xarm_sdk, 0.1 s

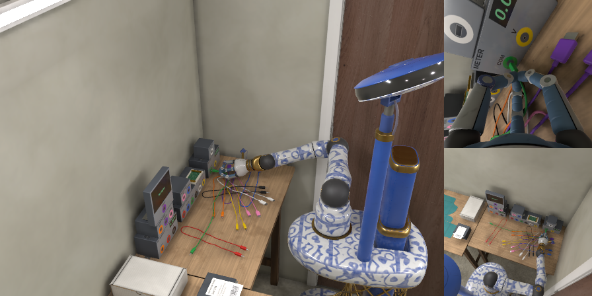R 593 -348 867, 92 -10 -39, -38 5 -92, 0, tips 0 -7 144, 6 2 143, -7 2 144. Base. Camera 140 1453 2189, 20 -82 -54, -98 -21 -4
arm.set_servo_cartesian([592.9, -348.2, 866.6, -112.7, 0.3, -96.4])
arm.set_gripper_position(0)
arm.move_thumb(0.0, -6.6, 144.1)
arm.move_index(6.2, 2.4, 143.3)
arm.move_middle(-6.9, 2.0, 144.4)
base.move(0.0, 0.0, 0.0)

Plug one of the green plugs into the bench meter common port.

arm.set_servo_cartesian([593.7, -348.2, 866.3, -112.8, 0.3, -96.4])
arm.set_gripper_position(236)
arm.move_thumb(0.0, 21.9, 121.7)
arm.move_index(-27.6, -15.5, 108.5)
arm.move_middle(28.0, -15.9, 107.5)
base.move(0.1, 0.0, 0.0)
